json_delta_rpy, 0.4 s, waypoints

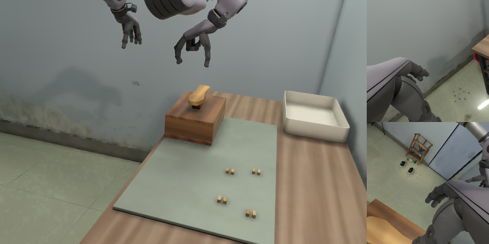R 434 -342 233, -1 0 -100, -8 100 0, 75, tips 15 1 124, 25 91 126, 5 92 126, -11 40 66, -27 37 59. L 623 -12 218, 0 0 -100, -100 0 0, 96, tips 15 12 123, 26 -105 124, 5 -106 125, -16 -106 122, -40 -102 103. Base. Camera -520 -649 479, 86 29 -42, 35 -93 7

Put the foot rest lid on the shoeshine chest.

{"done": true}
